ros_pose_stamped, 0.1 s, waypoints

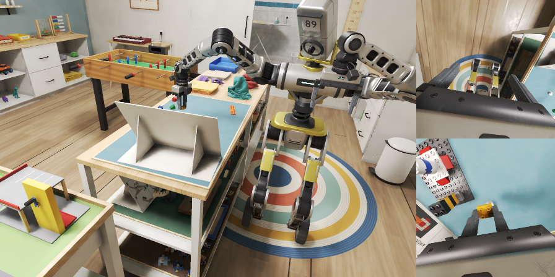R 152 -604 131, -1 0 -100, -97 22 1, 31. L 398 67 347, 0 0 -100, 0 -100 0, 110. Base. Camera 1310 -65 667, -82 -27 -50, -34 94 5
right_pose: {position: {x: 0.1525, y: -0.6043, z: 0.1310}, orientation: {x: 0.623, y: -0.782, z: -0.002, w: 0.003}}
right_gripper: {position: 0.0308}
left_pose: {position: {x: 0.3979, y: 0.0669, z: 0.3466}, orientation: {x: 1.000, y: 0.000, z: 0.000, w: 0.000}}
left_gripper: {position: 0.1100}
base: {forward: 0.0000, left: 0.0000, turn_left: 0.000}

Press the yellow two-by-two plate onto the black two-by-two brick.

right_pose: {position: {x: 0.2236, y: -0.6379, z: 0.1488}, orientation: {x: 0.661, y: -0.751, z: 0.001, w: 0.003}}
right_gripper: {position: 0.0000}
base: {forward: 0.0002, left: 0.0000, turn_left: 0.000}
